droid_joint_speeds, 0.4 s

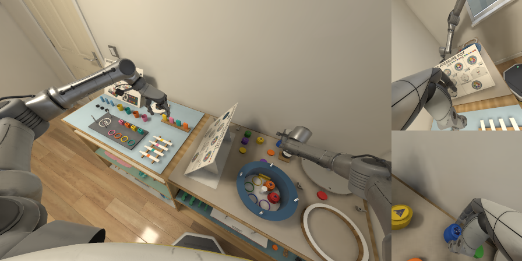R joints 48 45 -82 52 37 -29 77, 758 -455 871, 0 0 -100, 94 -34 0, 22, tips 14 23 134, 16 75 135, 7 47 77, -11 44 69. L joints 51 62 -44 100 105 -72 -49, 620 256 1154, 0 0 -100, -1 100 0, 42, tips 12 -11 134, 16 -90 135, 6 -47 80, -11 -43 71. Torso joints 935. Base. Camera 135 11 1630, 65 9 -76, 14 -99 0

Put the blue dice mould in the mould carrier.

[0.03, 0.11, -0.04, 0.20, -0.04, -0.07, 0.10, 0.93, 0.003, 0.008, -0.001, 0.003, -0.009, -0.001, 0.000, 0.000, -0.011, 0.000, 0.003, -0.012, 0.00, 0.00, 0.00, 0.00, 0.00, 0.00, 0.00, 0.60, 0.000, 0.000, 0.000, 0.000, 0.000, 0.000, 0.000, 0.000, 0.000, 0.000, 0.000, 0.000, 0.000, 0.000, 0.000, 0.000]
